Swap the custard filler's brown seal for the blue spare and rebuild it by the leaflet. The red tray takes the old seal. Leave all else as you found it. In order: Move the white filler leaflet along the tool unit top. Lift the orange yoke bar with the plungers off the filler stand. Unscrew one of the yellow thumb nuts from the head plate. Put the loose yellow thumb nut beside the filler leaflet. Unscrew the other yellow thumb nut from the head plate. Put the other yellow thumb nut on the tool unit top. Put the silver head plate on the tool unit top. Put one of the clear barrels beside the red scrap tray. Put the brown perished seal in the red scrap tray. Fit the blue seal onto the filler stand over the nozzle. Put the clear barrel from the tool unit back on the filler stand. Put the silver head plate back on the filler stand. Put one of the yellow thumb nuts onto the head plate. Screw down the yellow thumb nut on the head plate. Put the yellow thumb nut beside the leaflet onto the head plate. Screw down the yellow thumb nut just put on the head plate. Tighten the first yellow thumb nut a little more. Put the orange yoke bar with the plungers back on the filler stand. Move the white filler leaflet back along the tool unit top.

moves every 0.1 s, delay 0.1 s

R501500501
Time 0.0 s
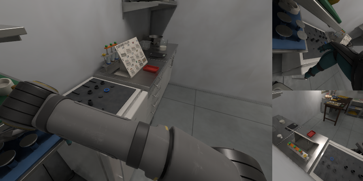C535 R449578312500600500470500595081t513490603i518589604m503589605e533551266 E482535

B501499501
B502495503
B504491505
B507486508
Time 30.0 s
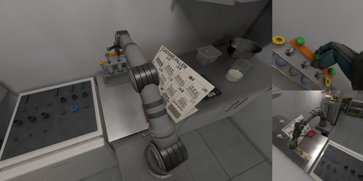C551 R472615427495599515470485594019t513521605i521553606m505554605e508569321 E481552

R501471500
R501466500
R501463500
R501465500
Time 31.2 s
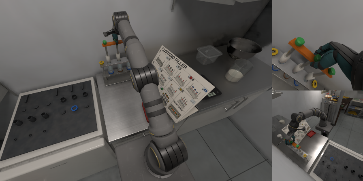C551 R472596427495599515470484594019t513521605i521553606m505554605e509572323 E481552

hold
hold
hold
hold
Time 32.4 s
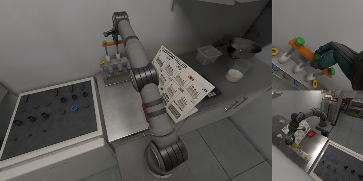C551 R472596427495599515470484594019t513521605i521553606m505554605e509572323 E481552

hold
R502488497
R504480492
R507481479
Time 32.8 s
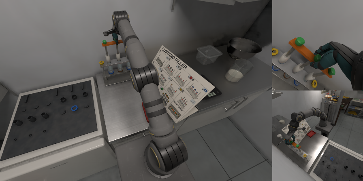C551 R472593426495599515470484594019t513521605i521553606m505554605e509571323 E481552

R511491465
R514503453500499499500
R516514448499499499500
R516521446
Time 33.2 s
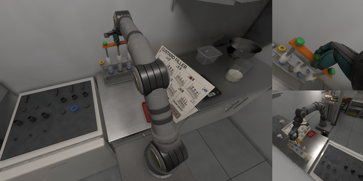C551 R476593411495599516469484594019t513521605i521553606m505554605e514555306 E481552

R515525447498499500500
R513531453
R511539462
R508548475
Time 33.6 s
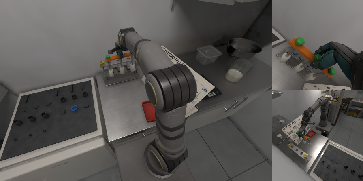C551 R480602395495599515468484593019t513521605i521553606m505554605e519549293 E481552

R505553486
R503554494499500499500
R502553498t503516496m500494497
R501546499
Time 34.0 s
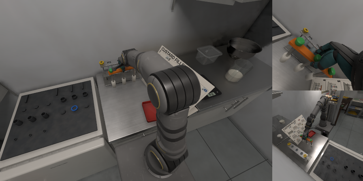C551 R482624390496599514468485594019t513521605i521553606m505554605e519549293 E481552

R500538500
R500529500
R501523500t502513497i498493498m499496498
R501514500t501505499i499497499m500498499
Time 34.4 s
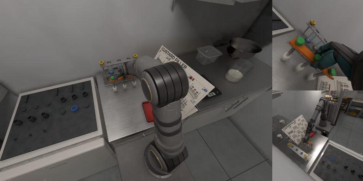C551 R482636390496599514468486594019t514521605i521553606m505553605e517551298 E481552

R501506500t500499500i500501500m500501500
Rt500499500
Rt500498500i500502500m500502500
Rt500498500i500502500m500503500
Rt500495500i500506500m500505500
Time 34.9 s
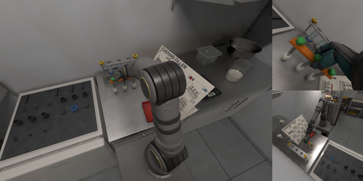C551 R482638390496599514468486594024t514519605i521555606m505555605e516551299 E481552

Rt499491499i500512499m500510500
Rt499491499i499513499m500511500
Rt499495500i499509499
hold
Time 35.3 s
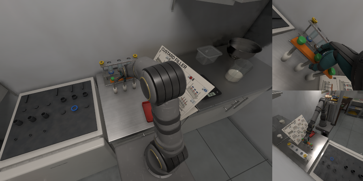C551 R482638390496599514468486594043t513511604i520567605m505566605e516551299 E481552

hold
hold
hold
R500488500
R501476502t500503500i500497500m500498500
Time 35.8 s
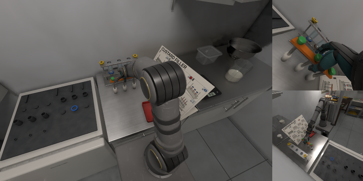C551 R482637390496599514468486594046t513510605i520569605m506568605e517551298 E481552

R503462507500502500500t500504500i500498500m500499500
R507457515499506500500t500509499i500496500m500496500
R512464532498512501500t500502500i500499500m500499500
R518477547497517501500t500499500
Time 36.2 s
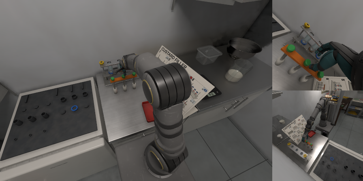C551 R484623395496599513474486596037t513516604i520566605m505566605e517550296 E481552

R522489557497520500500
R524492560497522500500
R524493561498522501500
R524494560498522501500
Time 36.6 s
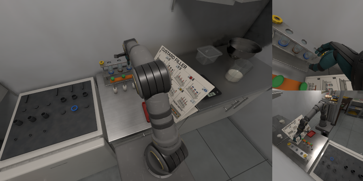C551 R492619416499600509500491600040t513513605i520566605m505566605e510559310 E481552

R523498558498521501500
R521503552498519501500
R515512537499514501500
R509518520500508501500
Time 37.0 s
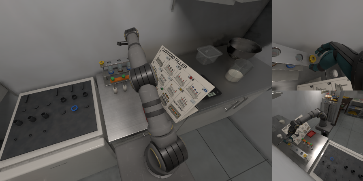C551 R500620434499600506524495597041t513513605i520566605m505566605e509578327 E481552

R504515508
hold
hold
hold
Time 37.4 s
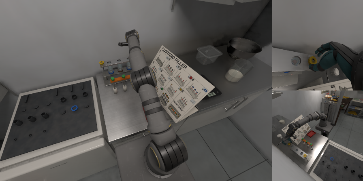C551 R501624436499600506527494596041t513513605i520566605m505566605e509581330 E481552

hold
R501505500501500500500
R501510500t500503500i500497500m500497500
R501509500t500505500i500495500m500495500
R501505500501500500500
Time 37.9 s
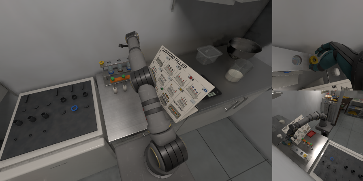C551 R501626436499600507527493596038t513514605i520565605m505565605e508580329 E481552

Rt500505500i500495500m500495500
Rt500504500i500495500m500495500
Rt500501500i500495500m500495500
Rt500499500i500495500m500495500
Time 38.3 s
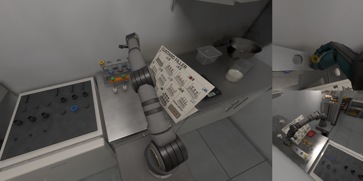C551 R501627436499600508527492596028t513517605i520557605m506558606e508580329 E481552

Ri500495500m500501500
Rt500506499i500499500m500498499
Rt501516497i499496499m500494498
Rt501519495i499494498m499492497
Ri499493498
Rt501518495i499492497m499491497
hold
R501499501500498500500i499492498m500490497
R501499501500487499500t502519495
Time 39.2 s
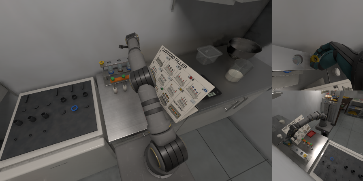C551 R501627436499600508527493596024t513520604i520556605m505557605e508580329 E481552

R501500501500475498500i499492498
R501500500500466497500t501522493i499491497m500490496
R500500500500462497500t500524492i499489497m500490496
R500500500501462497500t499524492
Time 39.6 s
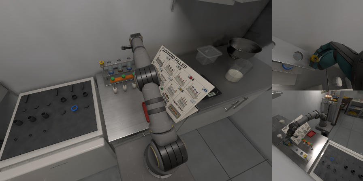C551 R501627436500600507496493600023t515520605i520556605m505556605e516577330 E481552

R501500501501464498500
R501499501501475499500t498524492
R501499501500487500500t498518495i498492498m500492497
Rt499506499i499497499m500497499
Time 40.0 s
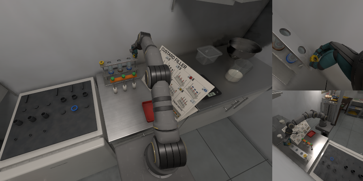C551 R501627436500600508458493591023t515520605i521555605m505556605e523580332 E481552

Rt500499500i500501500m500501500
hold
Rt500499500i500502500m500502500
Rt499499500i500502500m500503500
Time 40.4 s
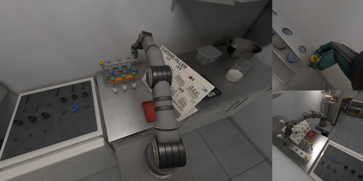C551 R501627436499600508457493590028t516517605i521557605m505558605e524580333 E481552

Rt499495500i500507500m500506500
R500500500t498493499i500508500m500507500
Rt497495499
Rt498498500
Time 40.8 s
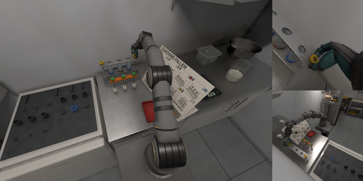C551 R501627436499600508457493590041t514512604i521565605m505565605e524580332 E481552

hold
Rt499501500
hold
Ri499500500
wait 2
R500500500500516501500
R502500500500530502500
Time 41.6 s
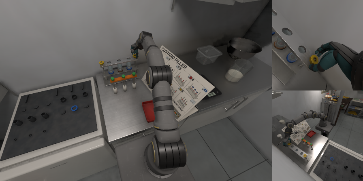C551 R501627436499600508458493590041t513512604i520566605m505566605e524580332 E481552

R510499500502528503500
R520499502504515502500
R526500503505505502500
R525501503505501501500
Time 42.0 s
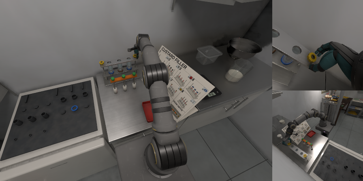C551 R506627437498599511485488598041t513512604i520566605m505566605e520575329 E481552

R518500502
R510500501t500503500i500497500m500497500
R503500500t500505500i500495500m500495500
R499500499
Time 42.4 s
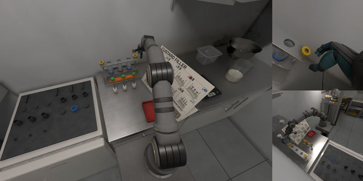C551 R511627437498599514485486598037t513514604i520564605m505563605e523573328 E481552

R497499499t500504500i500495500m500495500
R497499500t500504500i500495500m500495500
R497500500i500495500m500495500
R498500500t500504500i500495500m500495500
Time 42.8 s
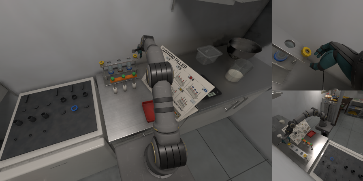C551 R510627437498599514485486598026t513519604i520558605m505557605e522573328 E481552

R498500499t500504500i500495500m500495500
R498500499t500504500i500495500m500495500
Rt500504500i500495500m500495500
R499499500t500504500i500495500m500495500
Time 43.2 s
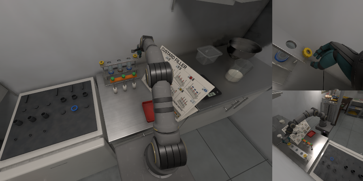C551 R509627437498599514485486598016t513523604i520552605m505551605e522573328 E481552

Rt500504500i500495500m500495500
Rt500504500i500494500m500495500
Rt500504500i500494500m500495500
Rt500504500i500494500m500495500
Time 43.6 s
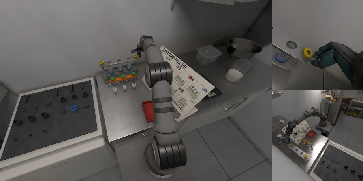C551 R509627437498599514485486598005t513528604i520546606m505546606e522573328 E481552

Rt500505500
R499500501t500505500
R496500505t500505500
R490500508t500505500
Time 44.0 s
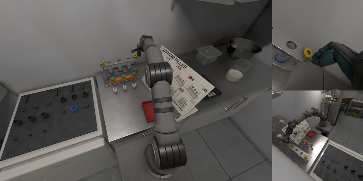C551 R508627438498599514485486598000t513533605i520542606m505542606e521574328 E481552

R482500510t500502499i500499499m500499499
R476500507t500506498i499496499m500496498
R473499503t501511496i498492497m500493497
R473499495t503513495i498492497m499492496
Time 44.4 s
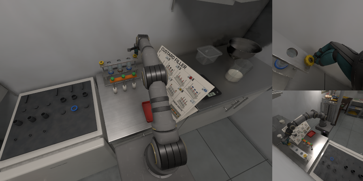C551 R503627440498599514486486598000t509535604i520541605m505542605e519578330 E481552

R472499485
R481498476t505507497i499497498m499490494
R498499473i499499499
R512499477i499497499m500490495
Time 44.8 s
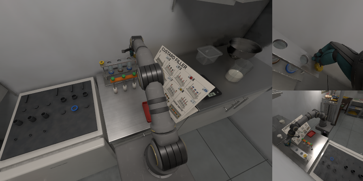C551 R495627436498599514485485598000t511541602i519536603m505545607e515575328 E481552

R521499486500500500500i499498499m499490494
R529499496i499498499m498489495
R536500505
R537500514m497491495
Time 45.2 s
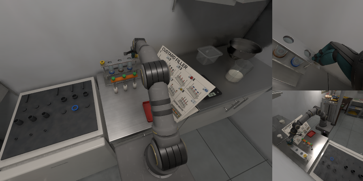C551 R501626431497599515484485598000t512538603i519536603m505539605e520568324 E481552

R528501525
R503501525m500494496
R488499521
R479499515
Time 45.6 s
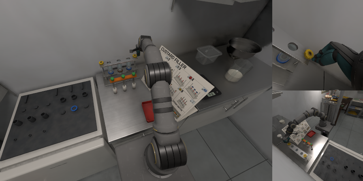C551 R506627439498599514485486598000t511539602i518535603m504542605e520576329 E481552

R473500506
R470500496i499497499m500492496
R473500485
R481500478
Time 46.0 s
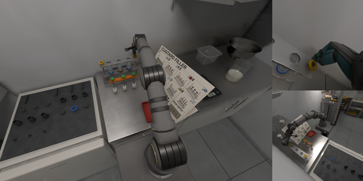C551 R497627439498599515485485598000t511541602i519537604m504543606e516578329 E481552

R495500474i499498499m500492496
R509499476i499497498m500491495
R520499483i499498499m500491495
R529499493
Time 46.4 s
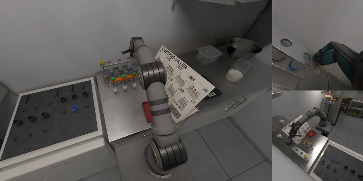C551 R497626432497599515485485598000t512541602i519537603m505544606e517569323 E481552

R535500503
R536500513i499498499
R522503522
R505501524t503506498m500496498
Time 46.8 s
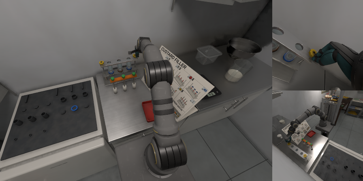C551 R506627434498599514485486598000t511540602i518535603m505540604e520570325 E481552

R491499523t503508497m500495497
R480500517
R474500508
R471500497t502507497i499496499m498493497
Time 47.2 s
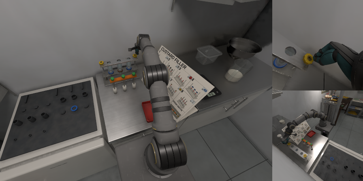C551 R502626441498599514485485598000t512541602i519538604m506542605e518579331 E481552

R472500487
R479500479i499496498m499493496
R492500474i499497499
R506499475i499496498m500491496
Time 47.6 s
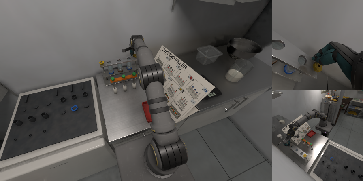C551 R495626436498599515485485598000t512541602i519537604m506543605e515573327 E481552

R519499482m499491496
R527500491i499498498m498492496e509488492
R532500501t501503499i499500500m498494497
R533500510t501508497i498498499m498494496
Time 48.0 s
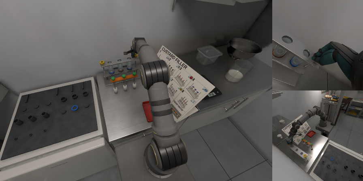C551 R502625431498599515485485598000t513540602i520538604m505539604e518567324 E481552

R523502521
R508500525t502507498m499496498
R494500525t503508497
R481500519
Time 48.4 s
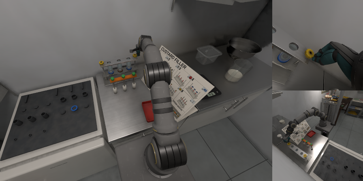C551 R506626438498599514485486598000t512540603i518536603m505540605e519575329 E481552

R474500509m500495497
R471500498i499496498m500493497
R472500489
R478500481
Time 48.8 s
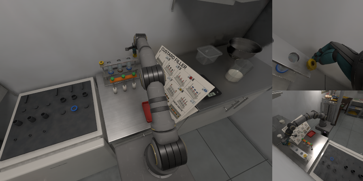C551 R498626440498599515485485598000t513543602i520538604m505541605e516578330 E481552

R491500475
R504500475
R518500480
R527500489i498498499m500494496
